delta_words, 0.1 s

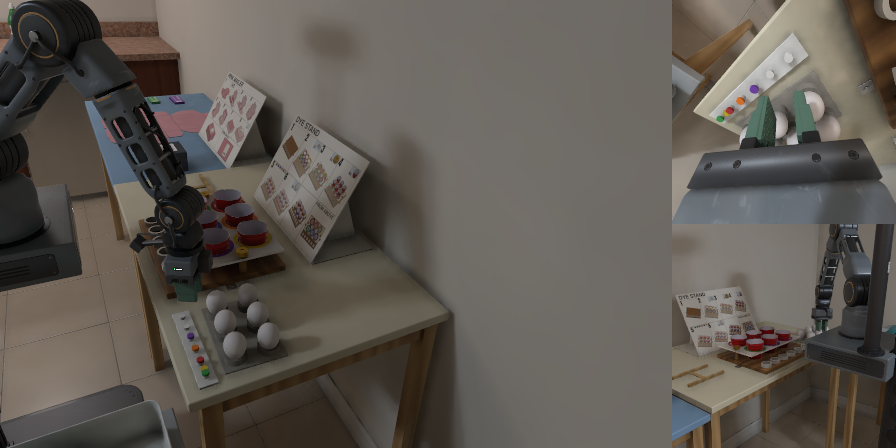R -260 615 782, 0 100 1, 3 -1 100, 24. Base. Camera 705, 3 49 87, 100 -6 0

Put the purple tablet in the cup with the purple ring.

R right 7 down 22 near 39 tipaway 0 B500500500
